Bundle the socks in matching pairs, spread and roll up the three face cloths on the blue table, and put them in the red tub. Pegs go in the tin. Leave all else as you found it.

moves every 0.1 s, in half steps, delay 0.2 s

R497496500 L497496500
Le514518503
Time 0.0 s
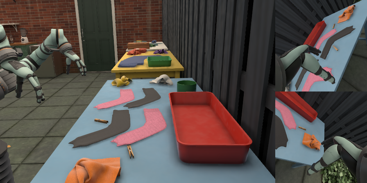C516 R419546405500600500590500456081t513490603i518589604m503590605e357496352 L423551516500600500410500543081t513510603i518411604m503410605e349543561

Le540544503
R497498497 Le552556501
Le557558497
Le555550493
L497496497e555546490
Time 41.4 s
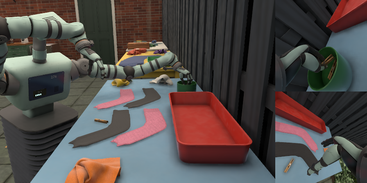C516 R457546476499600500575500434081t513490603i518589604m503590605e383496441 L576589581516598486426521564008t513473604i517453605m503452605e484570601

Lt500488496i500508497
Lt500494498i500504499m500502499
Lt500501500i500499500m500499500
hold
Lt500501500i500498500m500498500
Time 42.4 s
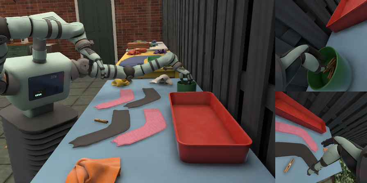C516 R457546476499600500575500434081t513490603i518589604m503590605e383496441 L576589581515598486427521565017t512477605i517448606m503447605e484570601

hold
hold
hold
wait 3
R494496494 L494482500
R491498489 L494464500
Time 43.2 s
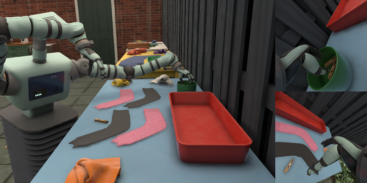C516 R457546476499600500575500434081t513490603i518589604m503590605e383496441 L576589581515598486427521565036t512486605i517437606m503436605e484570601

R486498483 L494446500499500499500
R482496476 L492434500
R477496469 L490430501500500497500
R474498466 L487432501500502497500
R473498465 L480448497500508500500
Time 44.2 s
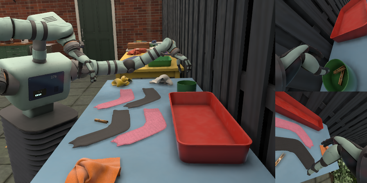C516 R448546463500600500575500434081t513490603i518589604m503590605e371497431 L571567579515598486433520571036t512486605i517437606m503436605e485560602

R467496468 L429478446501518504500
R467498468 L423478441501518504500
R469498469 L419480437503518503500e493508513
R467496470 L416482434504518504500e494506509
R467498470 L415486430503518506500
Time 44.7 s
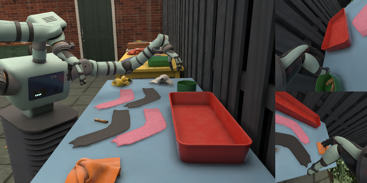C516 R440546454500600500575500434081t513490603i518589604m503590605e361499424 L553560566511599487445517582036t512486605i517437606m503436605e481563608

R467498470 L415486430501518504500
R467496473 L414488431501518504500
R467496473 L414490431501518504500e503490497
R469498475 L418490432501518504500e508492489
R470498476 L422492437501518504500e510486487
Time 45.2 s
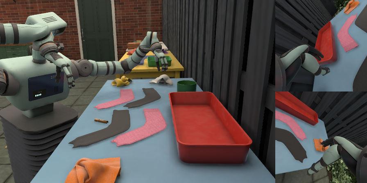C516 R431546445500600500575500434081t513490603i518589604m503590605e350501419 L531557547507599490459512590036t512486605i517437606m503436605e479562611

R473498476 L426496441501518504500
R474496477 L431498445501520504500
R473498479 L433502448501522501500
R473498479500502500500 L435504449501522501500
R473498479 L433508448501522501500e518502470
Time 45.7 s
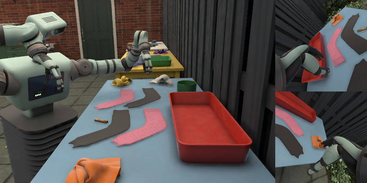C516 R424546439500600500575500434081t513490603i518589604m503590605e341504417 L510556530503600493474508596036t512486605i517437606m503436605e481558609

R474498480 L435514446500522500500
R474500480 L436518448500522500500
R474500480500502500500 L436520451501522501500
R474500483 L435524449501522501500
R474500483 L436528448501522501500e522528443
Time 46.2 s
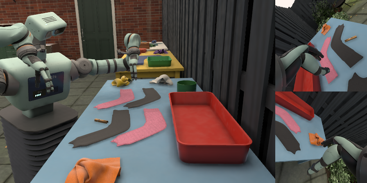C516 R417547433500600500575500433081t513490603i518589604m503590605e332508415 L493560516502600495494505600037t512486605i517437606m503436605e485557602

R474500483 L436532448501522501500e521536439
R476500485500502500500 L436536448500522500500e517536438
R477500486 L438538449500522500500e514538435
R477500486 L438540449501522501500e511540432
R477502486499502501500 L438542449501522501500e504542431
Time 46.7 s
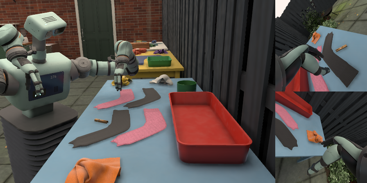C516 R411548428500600501574500432081t513490603i518589604m503590605e324511415 L476569502501600497515502599037t512486605i517437606m503436605e490562588

R479500487 L440542452501520501500e500544432
R480500492 L448540459501518501500
R483500494 L457534466500514500500
R489498497 L467524476500510500500
R493498499 L477516486500508500500
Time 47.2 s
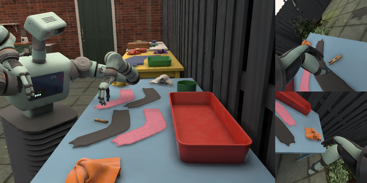C516 R405549424500600500573500432081t513490603i518589604m503590605e318514415 L460582488500600500534500594036t512486605i517437606m503436605e491572570

L489506492
L496500499
hold
hold
hold
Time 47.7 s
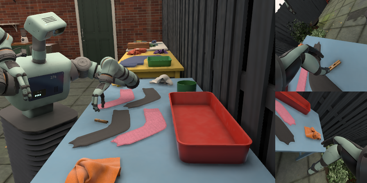C516 R404549423500600500573500432081t513490603i518589604m503590605e316515415 L455586484501600500539500592036t512486605i517437606m503436605e491576564

hold
R497496503 L500498503
R497494503 L501498504
hold
L500496503
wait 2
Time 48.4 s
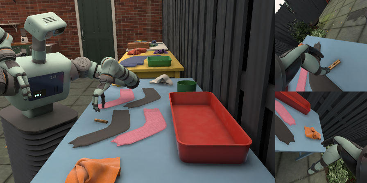C516 R404548423500600500573500432081t513490603i518589604m503590605e316515415 L456586484500600500539500592036t512486605i517437606m503436605e491576565

hold
Le507472513
Le514444523
Le514438523
Le510450518
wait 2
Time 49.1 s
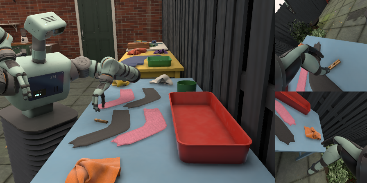C516 R404549423500600500573500432081t513490603i518589604m503590605e316515415 L456586484501600500539500592037t512486605i517437606m503436605e493566569

hold
L499500501
L499504501500502500500
L499508501
L499508501
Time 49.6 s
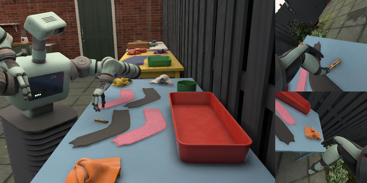C516 R404549423500600500573500432081t513490603i518589604m503590605e316515415 L456586484500600500539500592037t512486605i517437606m503436605e493563570

L497508500
L496508501
L497508503
L499508501500502500500
L499508501
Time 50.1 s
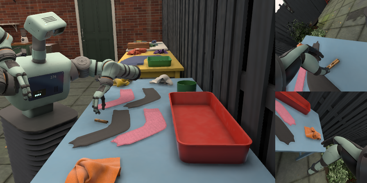C516 R404548423500600500573500432081t513490603i518589604m503590605e316515415 L456589484500600500540500592037t512486605i517437606m503436605e493565570

L499508501
L496508501
L496510501
L499510501499502501500
L499508501
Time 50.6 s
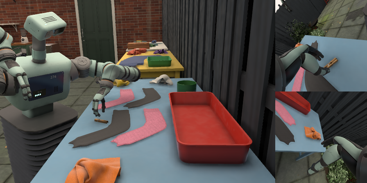C516 R404548423500600500573500432081t513490603i518589604m503590605e316515415 L455593484500600500541500591037t512486605i517437606m503436605e493567570

L499506501
L499508501
L499508501
L497508503
L496508501500502500500
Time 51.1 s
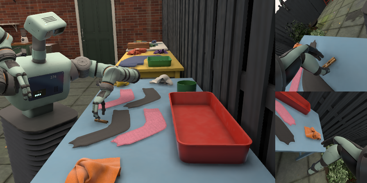C516 R404548423500600500573500432081t513490603i518589604m503590605e316515415 L455596484500600500542501591037t512486605i517437606m503436605e492569571

L497508500
L499508501
L499508501
L496508501
L496508501500502500500
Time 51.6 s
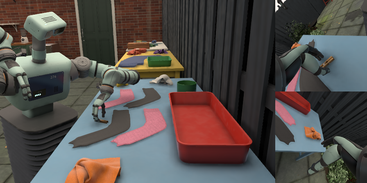C516 R404548423500600500573500432081t513490603i518589604m503590605e316515415 L455599484499600500543500590037t512486605i517437606m503436605e492571571

L499506501
hold
hold
Lt500498500i500502500m501501500
Lt500494500i500506500m501505500
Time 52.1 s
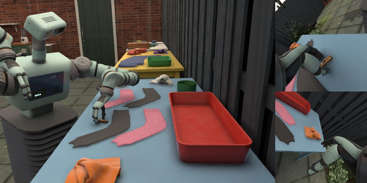C516 R404548423500600500573500432081t513490603i518589604m503590605e316515415 L455601484499600500543500590036t512485605i517437606m503436605e491573571

hold
Lt500495500i500506500m500505500
Lt500496500i500506500m500505500
Lt500496500i500506500m500505500
Lt500495500i500506500m500505500
Lt500495500i500506500m500505500
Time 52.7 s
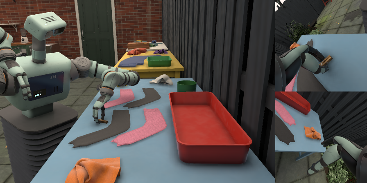C516 R404548423500600500573500432081t513490603i518589604m503590605e316515415 L455601484499600500543500590023t512479605i517444606m504443605e491573571

Lt500495500i500506500m500505500
Lt500495500i500507500m500505500
Lt500500499i500502499m500505500
Lt500498500i500503499m500501500
Lt501492498i500507498m500501499
